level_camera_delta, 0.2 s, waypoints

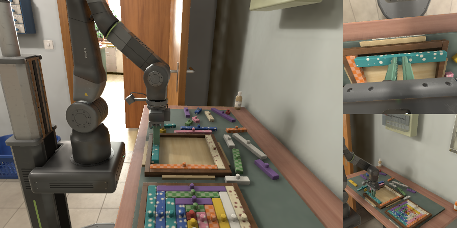R -40 361 683, 0 100 3, -4 -3 100, 10. Base. Camera 427, 1 36 93, 100 -4 0

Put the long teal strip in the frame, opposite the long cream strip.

R500504498500500500498
